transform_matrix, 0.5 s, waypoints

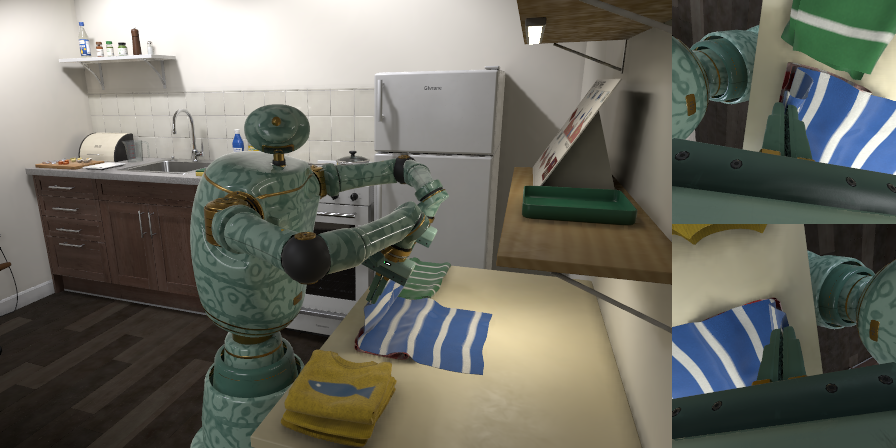R 427 -144 907, -39 0 -92, -92 1 39, 2. L 432 139 907, -38 0 -93, 93 0 -38, 2. Base. Camera 728 -1173 1392, -34 90 -27, 94 35 -2
right matrix: -0.008 -0.921 -0.389 0.427 -1.000 0.007 0.004 -0.144 -0.001 0.389 -0.921 0.907; gripper: 0.002
left matrix: -0.004 0.925 -0.380 0.432 1.000 0.003 -0.003 0.139 -0.001 -0.380 -0.925 0.907; gripper: 0.002
base: 0.000 0.000 0.000

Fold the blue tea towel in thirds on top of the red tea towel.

right matrix: -0.004 -0.965 -0.262 0.351 -1.000 0.003 0.004 -0.145 -0.003 0.262 -0.965 0.903; gripper: 0.000
left matrix: 0.002 0.967 -0.253 0.357 1.000 -0.003 -0.002 0.139 -0.003 -0.253 -0.967 0.903; gripper: 0.001
